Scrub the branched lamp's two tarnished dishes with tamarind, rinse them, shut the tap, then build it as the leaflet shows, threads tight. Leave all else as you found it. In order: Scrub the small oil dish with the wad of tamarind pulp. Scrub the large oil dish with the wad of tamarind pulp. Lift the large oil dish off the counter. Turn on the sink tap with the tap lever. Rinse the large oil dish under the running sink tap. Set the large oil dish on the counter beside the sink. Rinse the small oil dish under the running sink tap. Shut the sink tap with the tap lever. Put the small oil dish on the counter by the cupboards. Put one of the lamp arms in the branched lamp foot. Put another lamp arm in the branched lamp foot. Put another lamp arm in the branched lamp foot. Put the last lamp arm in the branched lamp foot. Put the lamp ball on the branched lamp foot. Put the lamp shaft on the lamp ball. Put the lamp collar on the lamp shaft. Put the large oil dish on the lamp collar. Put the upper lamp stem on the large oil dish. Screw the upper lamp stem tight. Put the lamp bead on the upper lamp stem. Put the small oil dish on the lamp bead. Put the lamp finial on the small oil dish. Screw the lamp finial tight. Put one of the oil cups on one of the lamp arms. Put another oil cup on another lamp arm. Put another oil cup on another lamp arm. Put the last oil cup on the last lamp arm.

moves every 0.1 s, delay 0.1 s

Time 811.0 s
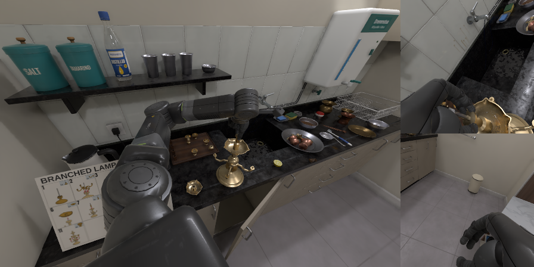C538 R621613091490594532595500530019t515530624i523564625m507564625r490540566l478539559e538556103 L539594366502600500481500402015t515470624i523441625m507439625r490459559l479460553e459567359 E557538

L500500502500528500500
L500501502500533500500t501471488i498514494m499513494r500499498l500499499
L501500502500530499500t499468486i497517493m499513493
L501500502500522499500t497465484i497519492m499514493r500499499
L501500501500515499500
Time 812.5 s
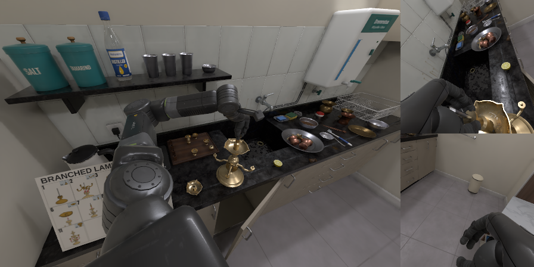C538 R621613091490594532595500530019t515530624i523564625m507564625r490540566l478539559e538556103 L539594366502600500432501427013t521469624i524440625m505441624r490458556l478458551e445563356 E557538

L501500502500509500500t487467484
L500500502499514500500
L500500502499515500500
L500500502500513500500
L500500502500510500500
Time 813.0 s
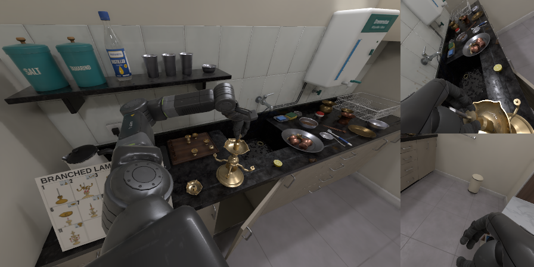C538 R621613091490594532595500530019t515530624i523564625m507564625r490540566l478539559e538556103 L539594366501600500420501441013t521468624i524440625m504441624r490458556l478458551e442562355 E557538

L500500502500507500500
L500500502500500500500
hold
hold
hold
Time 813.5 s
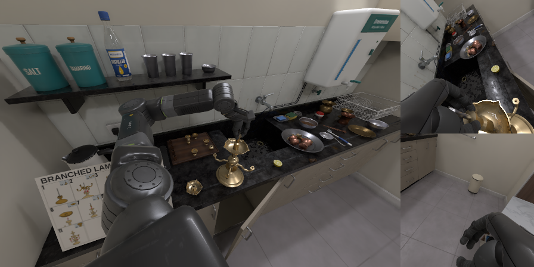C538 R621613091490594532595500530019t515530624i523564625m507564625r490540566l478539559e538556103 L539594366501600501419502442013t521468624i524440625m504441624r490458556l478458551e441562355 E557538

hold
Lt492469487i497516494
Lt495486496i499507498m501506498
Lt500501500i500499500m500499500
hold
